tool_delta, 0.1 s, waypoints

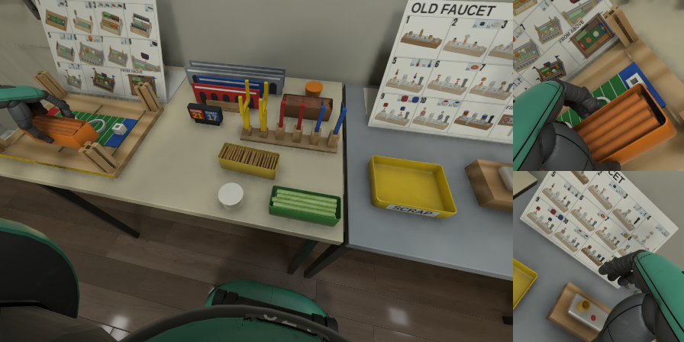R 477 176 161, 0 100 0, 20 0 98, 96, tips 15 -12 123, 21 106 124, 4 106 125, -13 107 122, -28 104 102. L -493 348 367, -1 100 -2, -21 -2 -98, 49, tips 15 -13 124, 23 -77 125, 6 -77 125, -10 -42 56, -22 -42 51. Base. Head 13 48. Camera 460, -3 83 55, 100 3 0

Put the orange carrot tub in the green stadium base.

R500500500 L501500527500500500486t501478496i499512498m499511497r500501501l500500500 B500499500
